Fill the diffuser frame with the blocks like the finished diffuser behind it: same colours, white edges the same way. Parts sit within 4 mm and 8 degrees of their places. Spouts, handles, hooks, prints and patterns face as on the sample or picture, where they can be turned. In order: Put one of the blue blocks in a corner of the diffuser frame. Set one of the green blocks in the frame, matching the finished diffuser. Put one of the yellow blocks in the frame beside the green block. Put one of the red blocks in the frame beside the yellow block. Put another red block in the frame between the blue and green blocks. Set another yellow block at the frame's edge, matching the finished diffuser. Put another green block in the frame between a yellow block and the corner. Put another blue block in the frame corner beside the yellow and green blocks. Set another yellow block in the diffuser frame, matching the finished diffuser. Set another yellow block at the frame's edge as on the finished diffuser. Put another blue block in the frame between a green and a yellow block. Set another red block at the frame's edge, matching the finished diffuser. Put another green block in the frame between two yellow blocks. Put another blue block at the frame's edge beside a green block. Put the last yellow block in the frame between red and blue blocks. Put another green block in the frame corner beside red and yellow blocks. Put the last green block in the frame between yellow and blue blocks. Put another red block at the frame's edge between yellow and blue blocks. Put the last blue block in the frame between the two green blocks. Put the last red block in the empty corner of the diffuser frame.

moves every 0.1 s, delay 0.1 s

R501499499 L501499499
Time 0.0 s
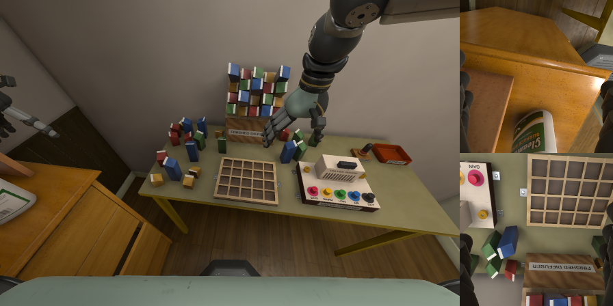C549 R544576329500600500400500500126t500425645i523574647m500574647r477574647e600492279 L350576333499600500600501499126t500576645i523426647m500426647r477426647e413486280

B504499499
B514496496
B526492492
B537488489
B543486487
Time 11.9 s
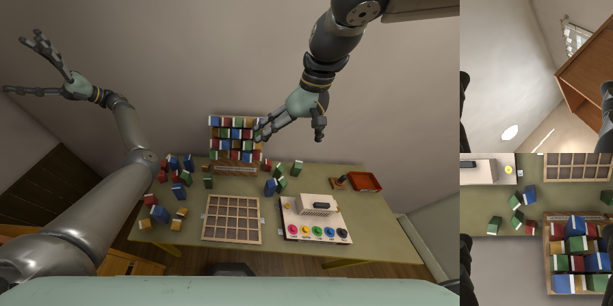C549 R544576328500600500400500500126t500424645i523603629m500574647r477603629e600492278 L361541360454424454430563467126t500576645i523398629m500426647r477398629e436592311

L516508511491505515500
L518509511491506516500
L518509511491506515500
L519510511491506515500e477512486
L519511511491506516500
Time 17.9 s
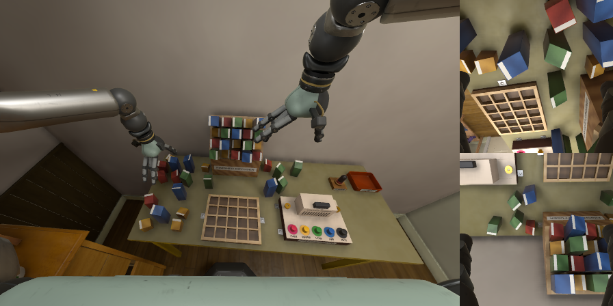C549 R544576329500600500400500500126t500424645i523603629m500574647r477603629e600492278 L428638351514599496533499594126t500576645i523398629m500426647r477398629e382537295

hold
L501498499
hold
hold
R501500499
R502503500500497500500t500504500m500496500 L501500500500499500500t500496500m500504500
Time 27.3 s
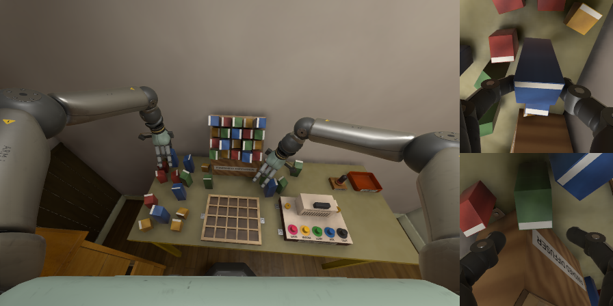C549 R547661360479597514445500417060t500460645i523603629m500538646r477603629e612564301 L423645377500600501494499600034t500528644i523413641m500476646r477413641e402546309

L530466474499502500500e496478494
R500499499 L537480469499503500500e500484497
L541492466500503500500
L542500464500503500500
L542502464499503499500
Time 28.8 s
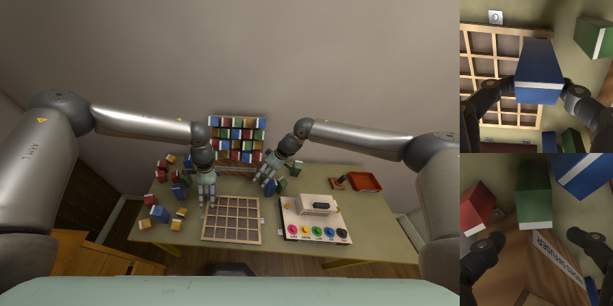C549 R547662360479597514445500417060t500460645i523603629m500538646r477603629e611564301 L478656331500600500507500600034t500528644i523413641m500476646r477413641e414548315

L501507497
hold
L499499499
hold
hold
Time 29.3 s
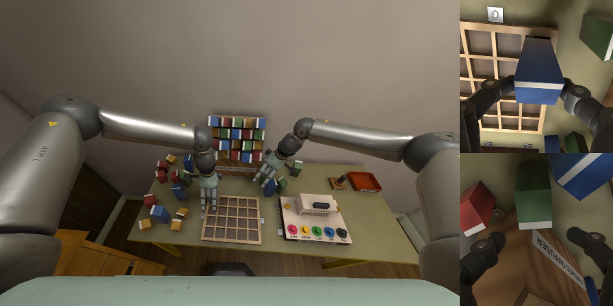C549 R547662360479597515445500417060t500460645i523603629m500538646r477603629e611564301 L479659330501600500507500600034t500528644i523413641m500476646r477413641e415552315

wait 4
R500511499t500503500m500497500 L499499500
R500522499t500507500m500493500
R501522498t500510500m500490500 L499500499500501500500
R500516498t500512500m500488500 L499501499
R500510499t500502500m500497500 L499501499
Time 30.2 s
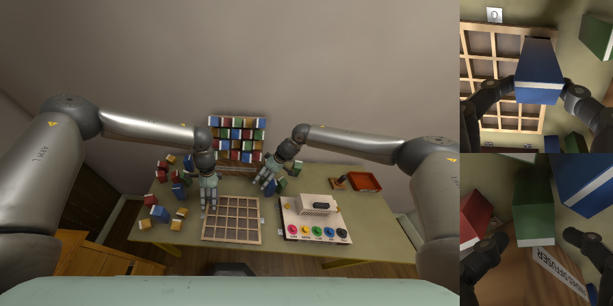C549 R547669360479597514445500417050t500465645i523603629m500532646r477603629e610568301 L479659331501600500507500600034t500528644i523413641m500476646r477413641e415552315

R499505499t500510498i500497503m500486497r500497503 L499501499501501499500
Rt500502500i500500501m500499500r500500501 L499503499
Rm500501500 L499505499
R500496499t500508498i500498501m500488497r500498501 L500505499
R500492499t500517495i500496504m500474491r500496504 L500505499
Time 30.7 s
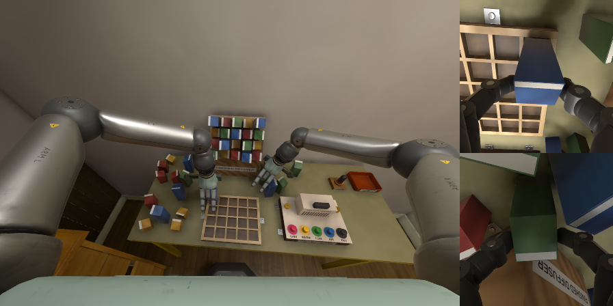C549 R547672360479597515445500417038t500470645i523602629m500526646r477602629e609570302 L479662331501600500508499600034t500528644i523413641m500476646r477413641e415553315

R500485499t500523492i500494505m500465485r500494505 L499505499
R499479499i500494505r500494505 L499504499
R499478498t500524492i500494505m500466485r500494505 L499502499
R499480498i500494504r500494504 L500501499
R500488499
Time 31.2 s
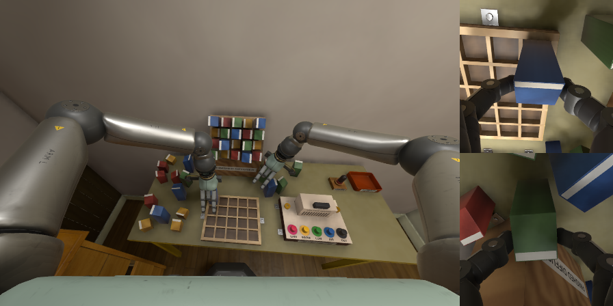C549 R547664360479597515445500417034t500472645i523594637m500524646r477594637e611566301 L478664331501600500508500600034t500528644i523413641m500476646r477413641e415555315

Ri500497502r500497502
Ri500495503r500495503 L499499499
hold
hold
Ri500497502r500497502
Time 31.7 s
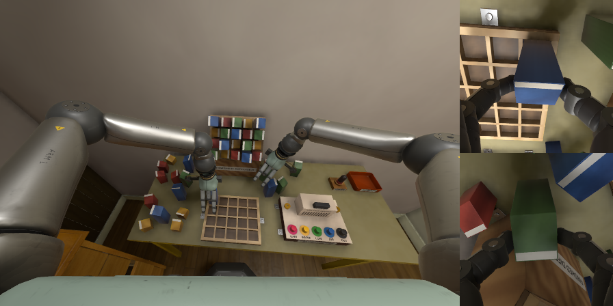C549 R547662360479597515445500417034t500472645i523587641m500524646r477587641e611565301 L479665331501600500508499600034t500528644i523413641m500476646r477413641e415555315

Lt500488497m500518494
L500499499500499500500t500499500i500499500m500501500r500499500
Lt500501500m500499500
Ri500501499r500501499
Lt500501500
Lt500501500i500501501m500500499r500501501
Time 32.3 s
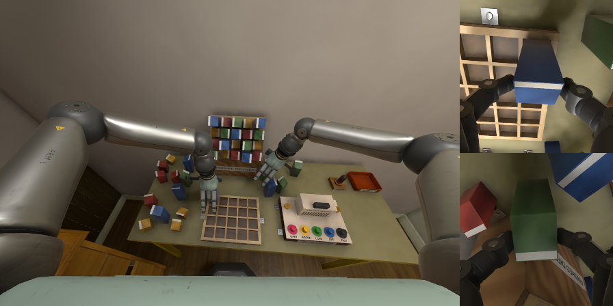C549 R547662360479597515445500417034t500472645i523584643m500524646r477584643e611565301 L479664331501600500508500600038t500530645i523413641m500473646r477413641e415555316

Ri500498501r500498501 L499498499t500505500i500501501m500496500r500501501
L499497499t500510500i500493495m500489500r500493495
R499496499 L499494499t500511500m500488501e501493500
R499492499 L499489498t500507500i500488491m500492500r500488491
R500483499 L498482497500499500500m500496500
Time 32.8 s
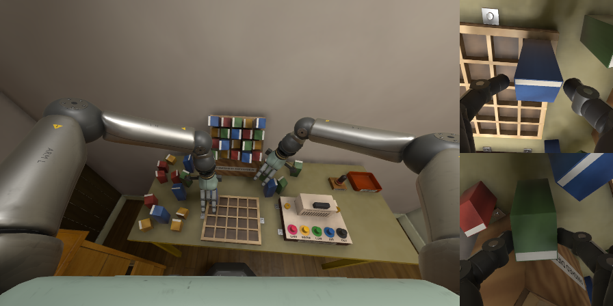C549 R547661360479597515445500417034t500472645i523583643m500524646r477583643e612565301 L478663331501600500507499600056t500538645i523409639m500464646r477409639e415554315

R500474498 L494475496500495500500m500499500
R499466496 L490475495500490500500
R497461493499499499500 L486484494500486500500i500496497r500496497
R497464489499497499500 L484495492500484500500
R496469484499494499500 L484500492500482500500
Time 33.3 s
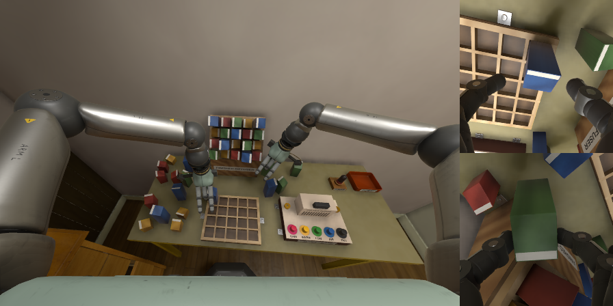C549 R546645358479597514446500416034t500472645i523582644m500524646r477582644e614558300 L474653329501600501491499600060t500540645i523400631m500462646r477400631e409548314

R494478476499491499500e504485497 L483504492500482500500
R491487469499489499500 L483506492500482500500i500497498
R488497467499487498500 L484507492500482500500r500497498
R486503468499486498500 L484507491500482501500
R483507471498487498500 L484507492500483501500i500499499
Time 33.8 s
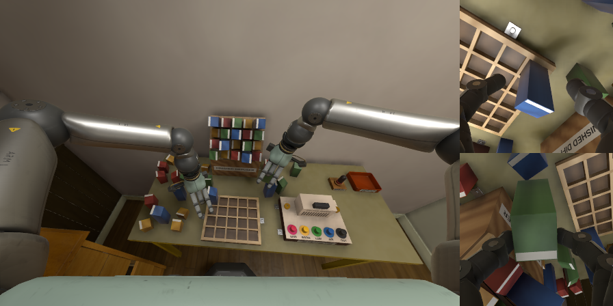C549 R542638344479597509463500407034t500472645i523582644m500524646r477582644e616553298 L465656325501600501457499590060t500540645i523398630m500462646r477399630e401551310

R481511474498487498500 L484508492499483500500r500499499
R478514477499486498500 L483507492500482500500
R475517480499487498500 L483507492500482500500
R472519483499489498500 L484507492500483500500e487504492
R469520486500492499500 L484507492500482500500e488503492
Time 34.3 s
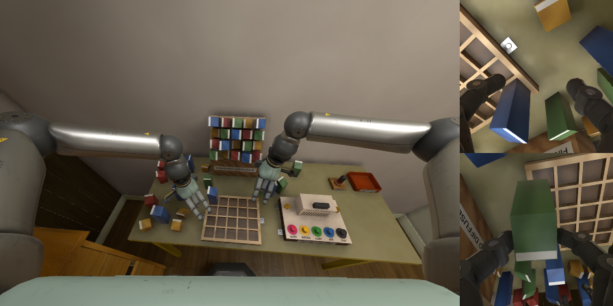C549 R530646331482598501487499401034t500472645i523582644m500524646r477582644e610556303 L456661321500600501430499571060t500540645i523397629m500462646r477397629e393555305

R468520490500496500500e471511517 L484507492500482500500
R468518495500499500500 L485507492500483500500
R466518498 L484508492500483500500
R466518500 L484510492500482500500
R471517502 L486513493500484500500
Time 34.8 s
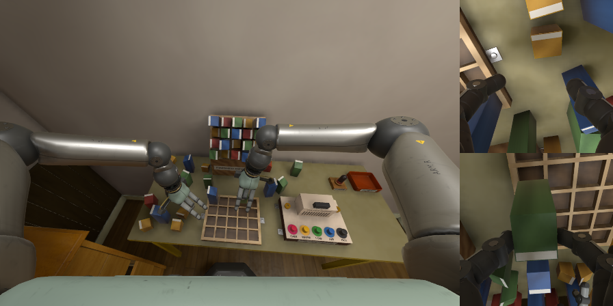C549 R512656328482598500493498400034t500472645i523582644m500524646r477582644e594562312 L448665317500600501410499543060t500540645i523397629m500462646r477397629e386557300

R478516501 L489517494500488500500
R486514501 L492519495500492500500
R493510501 L497516497500496500500
R498505500 L500511498500498501500
R500501499
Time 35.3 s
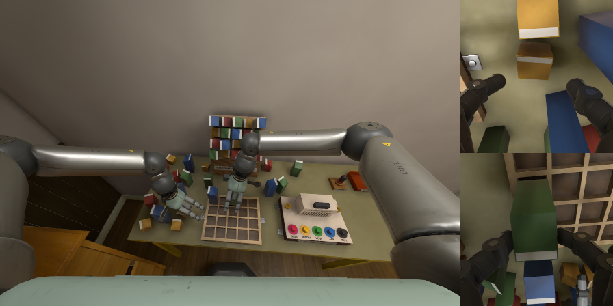C549 R503664329483598500493499400034t500472645i523582644m500524646r477582644e583568315 L443674315499600501404499527060t500540645i523397629m500462646r477397629e383563296

hold
hold
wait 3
R502499499 L502499500
hold
hold
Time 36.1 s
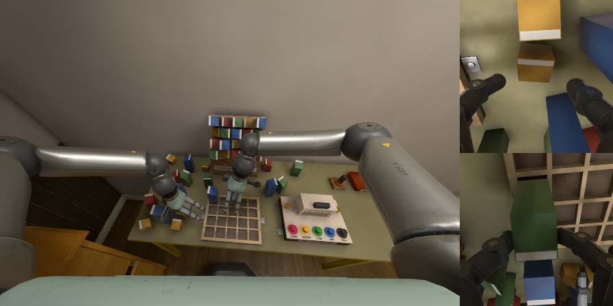C549 R503665329482598500493499400034t500472645i523582644m500524646r477582644e583569315 L443674315499600501404499527060t500540645i523397629m500462646r477397629e384564297

hold
L501511498t500497500m500503500
L501522497t500493500m500507500e506509504
L500522497t500490500m500510500e506511503
R501501500501499500500 L501516499t500488500m500512500e504509502
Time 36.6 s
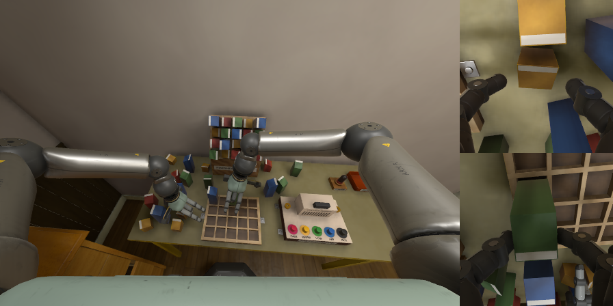C549 R503665330482598500493499400034t500472645i523582644m500524646r477582644e583569315 L444680315499600500404499527056t500538645i523397629m500464646r477397629e385566298

R501501499 L501510499t500498500m500503500
R500501499 L500504499t500491498i500504503m500514497r500504503
R500503499 Lt500499500i500500501m500501500r500500501
R501504499 L501499499m500499500
R501505499 L501496500t500492498i500500501m500511497r500500501
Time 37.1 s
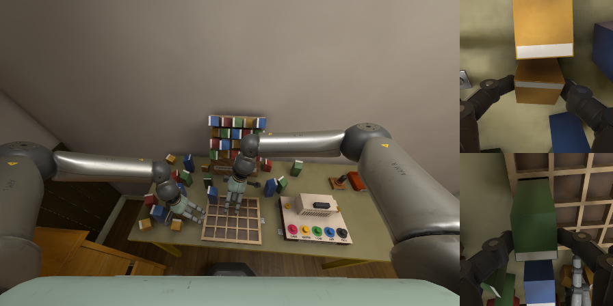C549 R503666330482598500494499400034t500472645i523582644m500524646r477582644e583569315 L444685315499600501404499527037t500529644i523400631m500475646r477400631e386569298

R501506499 L501492499t500483495i500505504m500525491r500505504
R501505499 L501485499t500477492i500506505m500534485r500506505
R501503499 L501480499i500506505m500533486r500506505
R501502499 L500479499t500477492i500506505m500533486r500506505
R501501499 L500481499i500507505r500507505
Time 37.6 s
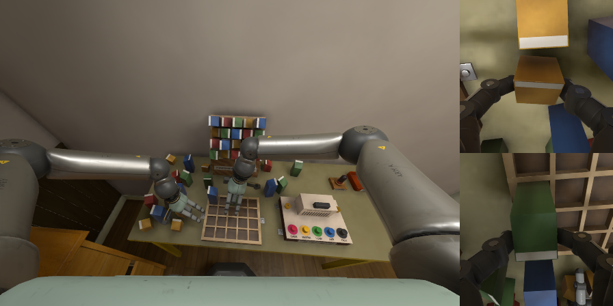C549 R503669330482598501493499400034t500472645i523582644m500524646r477582644e583571314 L444679315499600501404499527034t500528644i523403634m500476646r477403634e385566297

R500500499 L501488499i500507505r500507505
Li500507504r500507504
Li500507504r500507504
hold
Rt500518495i500499500m500474490r500499500 L501498499i500506503r500506503
